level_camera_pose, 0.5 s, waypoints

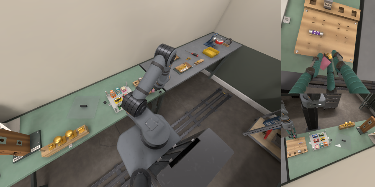R 127 790 601, -14 92 36, 7 -36 93, 33. Base. Camera 841, 0 82 57, 100 0 0
R532697400486592536507464593033 B500500500

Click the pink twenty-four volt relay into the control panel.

R527697406478596517433472568000
